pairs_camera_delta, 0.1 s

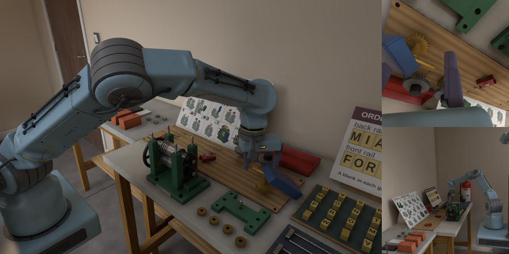R 159 106 678, 1 91 42, -100 2 -3, 72. Base. Camera 1369, -1 -91 -42

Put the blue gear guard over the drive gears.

position x=+11 y=+2 z=-3 rotation rx=-0.2 ry=-14.0 rz=-6.6 | base forward=+0 left=+0 turn_left=+0.0
